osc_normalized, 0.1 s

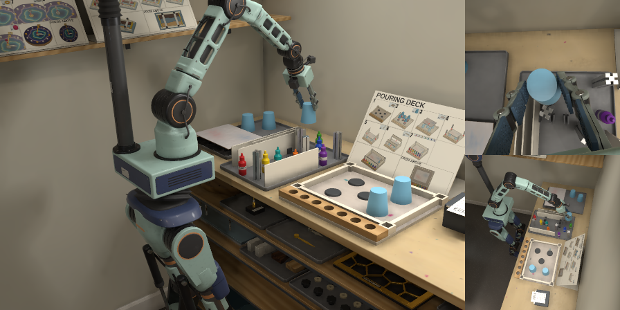R 680 83 1065, 49 14 -86, 27 -96 0, 48. Base. Camera -719 -1345 1647, 54 76 -37, 80 -59 -4

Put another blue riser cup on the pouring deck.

[-0.046, -0.139, 0.001, 0.000, 0.000, 0.000, 0.31, 0.000, 0.000, 0.000]
